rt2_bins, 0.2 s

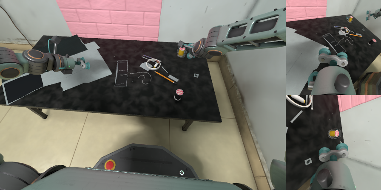R 734 -194 138, 75 6 -66, 66 5 75, 40. L 561 311 171, 61 -56 -55, -67 -74 2, 40. Camera 120 6 611, 55 5 -84, 9 -100 0

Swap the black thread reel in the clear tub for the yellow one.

0 127 128 128 128 128 128 0 128 128 128 128 128 128 0
